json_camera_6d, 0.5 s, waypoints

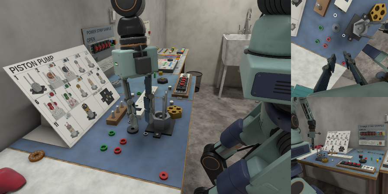R -12 55 472, 9 94 34, 88 -23 42, 31. Base. Camera 368, -3 -90 -44
{"arm": {"position": [-0.012, 0.055, 0.472], "rotation": [-0.472, -0.265, 0.841, 0.877, -0.234, 0.419], "gripper": 0.031}, "base": [0.000, 0.000, 0.000]}

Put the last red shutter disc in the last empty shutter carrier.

{"arm": {"position": [0.034, 0.118, 0.405], "rotation": [-0.586, -0.206, 0.783, 0.802, -0.282, 0.526], "gripper": 0.031}, "base": [0.000, 0.000, 0.000]}
